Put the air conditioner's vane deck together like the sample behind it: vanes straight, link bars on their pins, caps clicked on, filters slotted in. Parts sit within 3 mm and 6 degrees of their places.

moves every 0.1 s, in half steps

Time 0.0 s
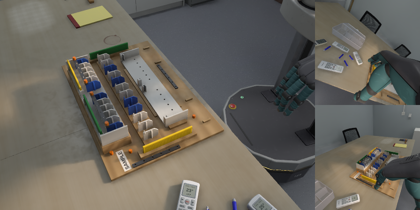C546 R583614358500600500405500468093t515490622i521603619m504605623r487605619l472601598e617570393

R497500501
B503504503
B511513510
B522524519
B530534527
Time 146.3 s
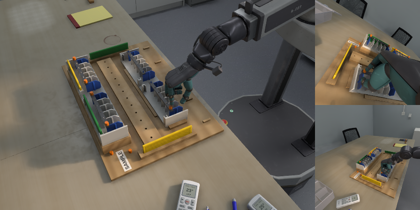C546 R515668413499599485402496480007t515530622i515566623m507536586r492531578l482532570e563616442

R500514500
R497520501
R497522501
R499528502
R500530500
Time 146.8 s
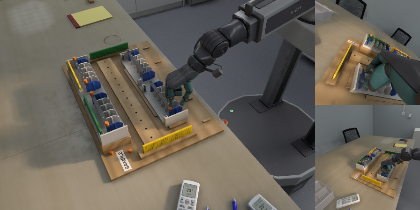C546 R515669413497599484402494480007t515530622i515566623m507536586r492531578l482532570e563618442

hold
R500518500
R498504499
R498494499
R498486499501498496500
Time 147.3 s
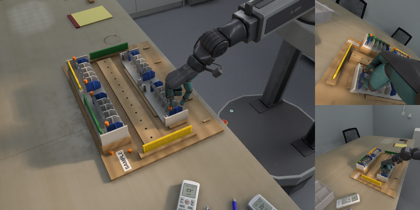C546 R515669413498599485402495480007t515530622i515566623m507536586r492531578l482532570e563617442

R499484502
R499492502
hold
hold
R482500485506492502500
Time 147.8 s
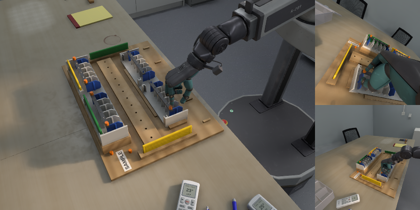C546 R515667412499599485402496479007t515530622i515566623m507536586r492531578l482532570e563616442

R464500465512482507500
R443502445521470512500
R429502431526460516500
R418500421528454517500
R413500417530452517500
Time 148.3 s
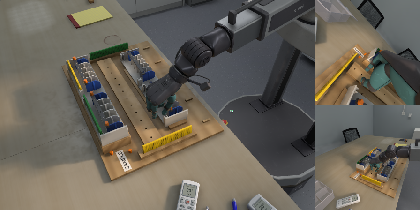C546 R497667396488599505415493447007t515530622i515566623m507536586r492531578l482532570e548616427

R411502416532450518500
R415506418531450520500
R424522427527454519500
R437540441524460515500
R462554465516474510500
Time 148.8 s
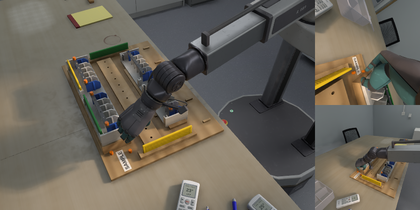C546 R477673378468592522444501417007t515530622i515566623m507536586r492531578l482532570e527620407

R486560486
R498552499
R501540503
R499522502
hold
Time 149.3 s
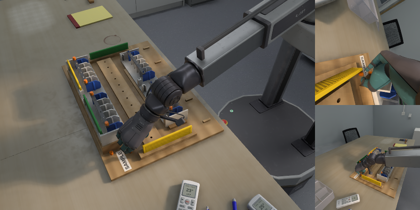C546 R476683377467592522446501416007t515530622i515566623m507536586r492531578l482532570e525631405

hold
hold
R499500502
R500504504
R500510504
R500512504
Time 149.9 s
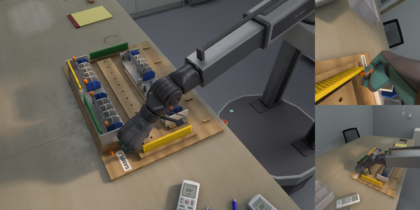C546 R477684378467592522446501416007t515530622i515566623m507536586r492531578l482532570e526632406

R499512502
R499510502
R500508500
hold
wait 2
Rt500503500i501496499
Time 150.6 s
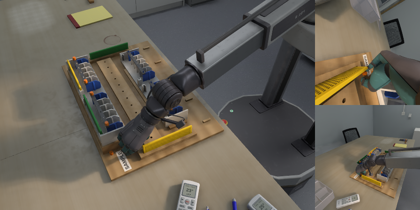C546 R477686378467592522446501416007t515530622i515566623m507536586r492531578l482532570e526634406

R497500501t500504500i501495499
Rt500504500i500498500
Rt500504500i500503500
Rt500504500i500502500
Rt500504500i500498500
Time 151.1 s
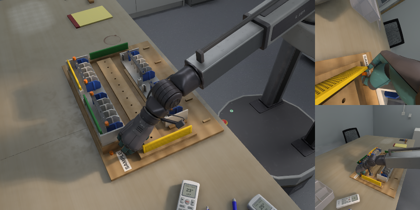C546 R477686378467592522446501416000t515535622i516564622m507536586r492531578l482532570e526634406

Rt500504500i500499500
Rt500504500
Rt500504500i500498500
Rt500504500i501495499
Rt500502499i500498500
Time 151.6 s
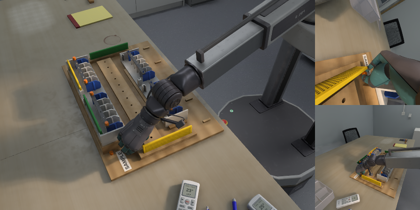C546 R477686378467592522446501416000t515538623i516562622m507536586r492531578l482532570e526633406

Rt501507497i501495499m500499498r500499497l501499498
Rm500498496r500499496l501499496
Rm500498496r500499496
Rt500504498i500497499m500498496r500499496l501499496
Rm500498496r500499496l501500497
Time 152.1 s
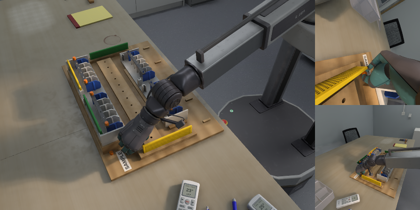C546 R477686378467592522446501416000t515539622i516562622m506535583r492530574l482531566e526634406

Rm500498496r500499496
R499486502m500499496r500500497
R499462502
R499434502
R500406506
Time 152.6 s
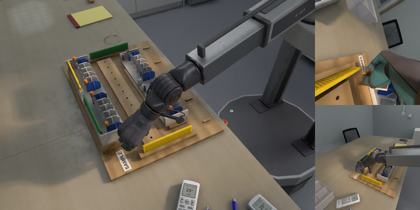C546 R477679378467592522446501416000t515539621i516562622m506534579r492530571l483531563e526627406

R505406527500504500500
R513426562500508500500
R519456592500510500500
R525480607500512500500
R525496611501512498500
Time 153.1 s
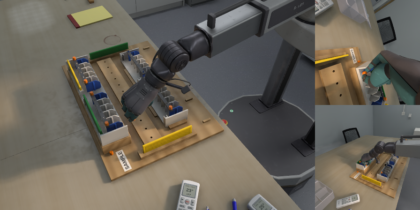C546 R481662395468592524440500420000t515539621i516562622m506534579r492530571l483531563e532613420

R527502612501512498500t501505499i501495500m500500499r500500498
R526502614501514498500m500500498l501500500
R526502614502514501500i501494499r500500497l501500499
R524500609502512501500t500506498m500499498
R524500609503512499500
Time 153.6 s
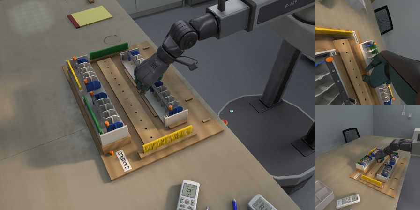C546 R489662425471592527431500427000t515539622i516562622m506534577r492530569l483531562e542613444

R523504600501512498500
R519508588500510500500
R513516562502508501500
R507526534t501505498i500496499
R500526511
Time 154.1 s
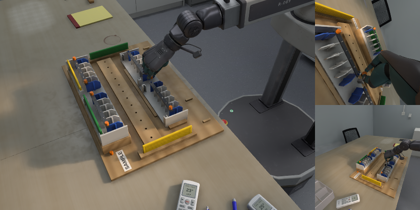C546 R494666445473592530426500433000t515539622i516562622m506533577r492530569l483531561e548615458

R497514503501502498500m500500501r499500500l500500502
hold
R500500500500500500500
hold
hold
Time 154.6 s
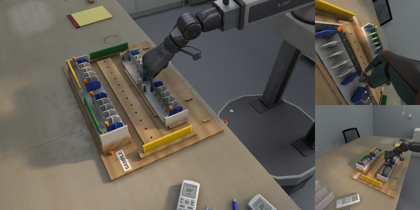C546 R494667445474592530426501433000t515539622i516562622m506533577r491530570l482531563e548616459

R498502499
R498506499
R497510501
R499512502
R500512500
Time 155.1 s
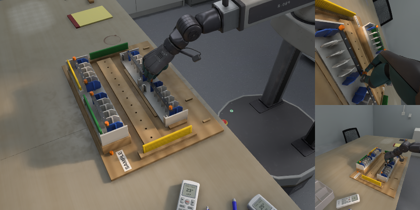C546 R494669445474592530426501433000t515539622i516562622m506533577r491530570l482531563e548618459

R498510499
R498508499
hold
hold
hold
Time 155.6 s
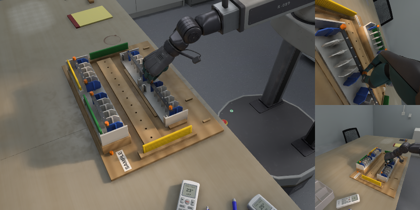C546 R494671445474592530426501433000t515539622i516562622m506533577r491530570l482531563e548619458

Rt500502500i500498500
Rt499500500i500499500r500499500l501500500
Rt500499500i500501500r500500499l500500499
Rr500500499l499500500
Rt500499500i500501500l500500501
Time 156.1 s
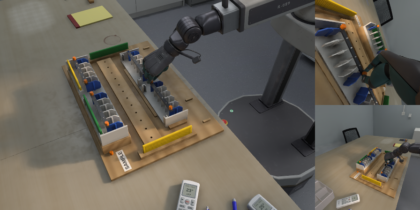C546 R494671445474592530426501433000t515538622i516564622m506533577r492529570l482531562e548619458

Ri500502500l500500501
Rt500498500i500502500
Rt500496500i500503500m500501503r500501503l501501502
Rt500493500i499503500m500501505
Rt500494500m500501505r500501506l500501502
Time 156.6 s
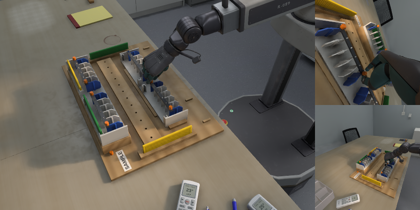C546 R494671445474592530426501433004t515532622i515567623m506534581r492530573l482532564e548619458

Ri500501500m500501505l500500502
Rm500501503r500501504l500501505
Ri500499500m500501503l500501505
Ri500499500m500501502l500500504
hold
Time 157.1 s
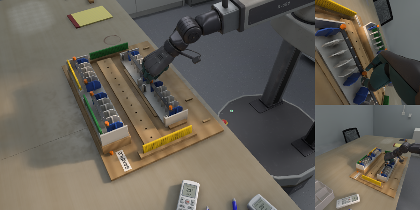C546 R494671445474592530426501433006t515530622i515567623m506536586r492531578l482532570e548619458

Ri500499500m500501501l500500501
hold
R497498501497500497500
R497492503488500491500
R497490503483500487500
R499488504480500484500
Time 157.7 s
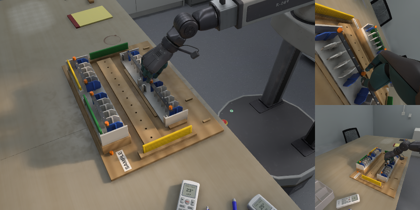C546 R494669445480595522426500433006t515530622i515566623m506536587r492531578l482532570e546617461

R500490506480500484500
R502492507481500487500
R503494510481500487500
R505494510480500484500
R504496512480500484500
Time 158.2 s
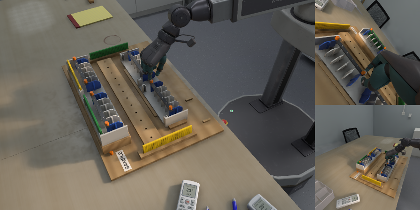C546 R495667447493600504426498433006t515530622i515566623m506536587r492531578l482532570e542615469

R505498510481500487500
R505502510481500487500
R505502510480500484500
R503504510485500488500
R500506504
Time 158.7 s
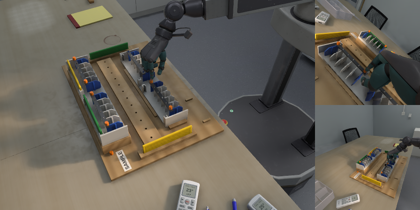C546 R497667449504599489425496434006t515530622i515566623m506536587r492531578l482532570e538616477

R499510502499500497500
R500518500
R500522500
R500526500
R498530499
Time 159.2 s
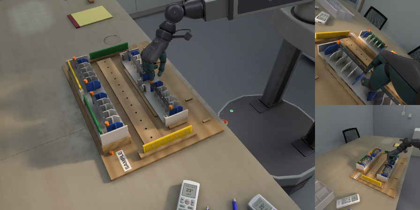C546 R497669449503599488425494434007t515530622i515566623m506536587r492531578l482532570e538618478

hold
R500520500
R500506500
R500496500i500501500
R500486500
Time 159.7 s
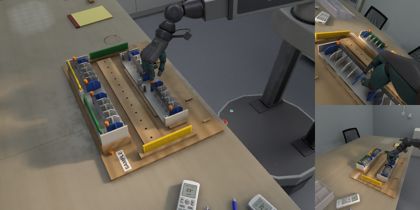C546 R497669449504599489425495434006t515530622i515566623m506536587r492531578l482532570e538618478

R500484500
hold
R498498499500500500500
hold
hold
R498490499
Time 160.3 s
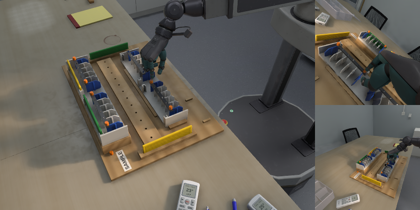C546 R497667449504599489425496434007t515530622i515566623m506536587r492531578l482532570e538616478

R498482499
hold
R500496500
hold
hold
B501500500
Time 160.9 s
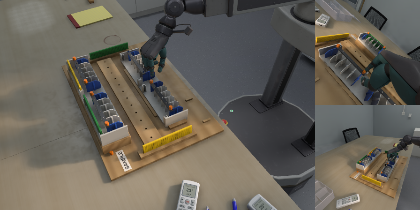C546 R497664449504599489425496434007t515530622i515566623m506536587r492531578l482532570e538613478

B509500500
B520500500
B528500500
B525500500
hold
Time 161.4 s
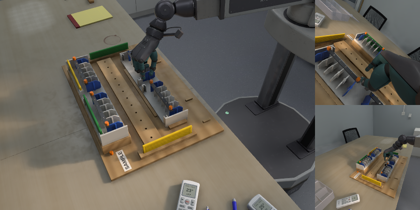C546 R488665444504599489425496434007t515530622i515566623m506536587r492531578l482532570e529614473

hold
hold
hold
hold
hold
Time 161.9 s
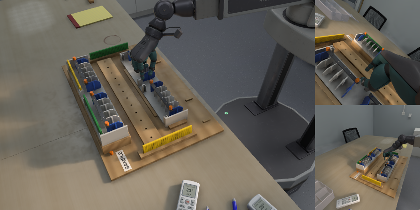C546 R488664444504599489425496434007t515530622i515566623m506536587r492531578l482532570e529614473

hold
R498496499
R499478497502500501500
R495462490506502502500
R484458458514508507500
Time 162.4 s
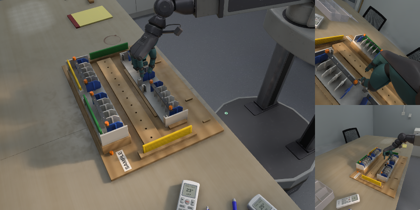C546 R488660443503600491425496434007t515530622i515566623m506536587r492531578l482532570e529610472

R471466421525512513500
R464482395532514518500
R459494385534514519500
R456500382534514519500
R457502380533514521500
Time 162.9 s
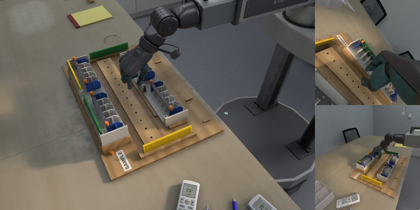C546 R478655418490598518417502444007t515530622i515566623m506536587r492531578l482532570e527604438

R456502382533516521500
R457504380535516521500
R456504382535514519500
R457508384534514519500
R459528391533514521500
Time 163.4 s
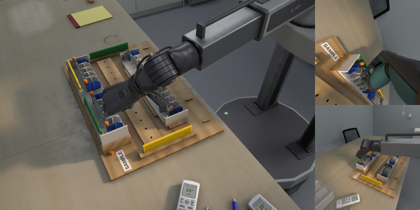C546 R467656388479584549410503457007t515530622i515566623m506536587r492531578l482532570e520609394

R464552406530512517500
R477576440517508511500
R488590474
R498584495
R499570502500498500500
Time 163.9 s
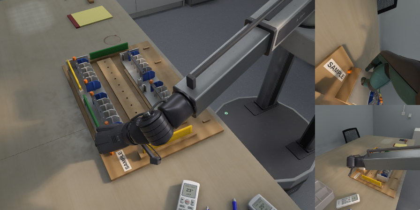C546 R461674375476575562407501463007t515530622i515566623m506536587r492531578l482532570e516630373

R499554502
R499540502
R499520504
R499506504
hold
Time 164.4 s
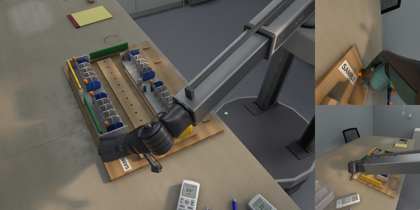C546 R461683375475574562407501462007t515530622i515566623m506536587r492531578l482532570e516638373

hold
R499502502
R503506503
R506510502
R502510501
R499510502
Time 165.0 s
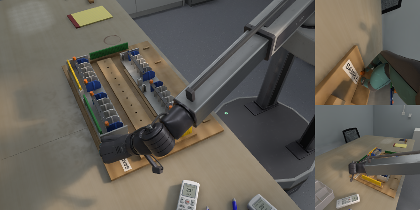C546 R462685375476574562407501462007t515530622i515566623m506536587r492531578l482532570e517639373

R499510502
R499510502
hold
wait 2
Rt500503500i500497500
Rt501505500i501495499
